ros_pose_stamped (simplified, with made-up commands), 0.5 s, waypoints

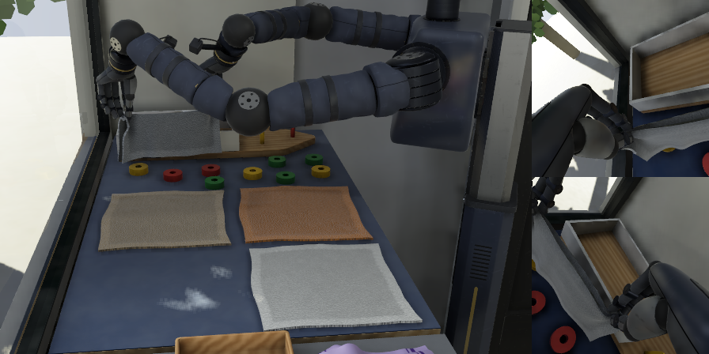R 561 153 1093, 1 2 -100, 87 -50 0, 0, tips 11 36 124, 21 49 125, 2 51 126, -13 47 121, -28 49 109. L 712 273 1093, -1 -1 -100, -79 62 0, 0, tips 18 -40 125, 22 -55 127, 4 -51 125, -12 -47 122, -28 -49 109. Base. Camera -88 1469 1544, 32 -86 -40, -93 -36 1
right_pose: {position: {x: 0.5607, y: 0.1532, z: 1.0928}, orientation: {x: -0.866, y: -0.499, z: -0.009, w: 0.006}}
right_gripper: {position: 0.0000}
right_thumb: {thumb_x: 0.0110, thumb_y: 0.0356, thumb_z: 0.1244}
right_index: {index_x: 0.0212, index_y: 0.0488, index_z: 0.1252}
right_middle: {middle_x: 0.0024, middle_y: 0.0513, middle_z: 0.1262}
right_ring: {ring_x: -0.0125, ring_y: 0.0467, ring_z: 0.1212}
right_little: {little_x: -0.0277, little_y: 0.0488, little_z: 0.1090}
left_pose: {position: {x: 0.7124, y: 0.2729, z: 1.0932}, orientation: {x: 0.438, y: -0.899, z: 0.003, w: 0.007}}
left_gripper: {position: 0.0000}
left_thumb: {thumb_x: 0.0175, thumb_y: -0.0398, thumb_z: 0.1248}
left_index: {index_x: 0.0220, index_y: -0.0551, index_z: 0.1267}
left_middle: {middle_x: 0.0040, middle_y: -0.0506, middle_z: 0.1253}
left_ring: {ring_x: -0.0125, ring_y: -0.0466, ring_z: 0.1220}
left_little: {little_x: -0.0276, little_y: -0.0488, little_z: 0.1090}
base: {forward: 0.0000, left: 0.0000, turn_left: 0.000}

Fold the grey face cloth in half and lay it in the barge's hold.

right_pose: {position: {x: 0.5606, y: 0.1530, z: 1.0927}, orientation: {x: -0.866, y: -0.500, z: -0.008, w: 0.006}}
right_thumb: {thumb_x: 0.0184, thumb_y: 0.0677, thumb_z: 0.1103}
right_index: {index_x: 0.0194, index_y: 0.0315, index_z: 0.1167}
right_middle: {middle_x: 0.0043, middle_y: 0.0412, middle_z: 0.1209}
right_ring: {ring_x: -0.0125, ring_y: 0.0465, ring_z: 0.1211}
right_little: {little_x: -0.0279, little_y: 0.0488, little_z: 0.1088}
left_pose: {position: {x: 0.7129, y: 0.2731, z: 1.0930}, orientation: {x: 0.439, y: -0.899, z: 0.003, w: 0.007}}
left_thumb: {thumb_x: 0.0185, thumb_y: -0.0707, thumb_z: 0.1094}
left_index: {index_x: 0.0197, index_y: -0.0349, index_z: 0.1181}
left_middle: {middle_x: 0.0049, middle_y: -0.0427, middle_z: 0.1206}
left_little: {little_x: -0.0272, little_y: -0.0488, little_z: 0.1087}
base: {forward: 0.0001, left: 0.0000, turn_left: 0.000}
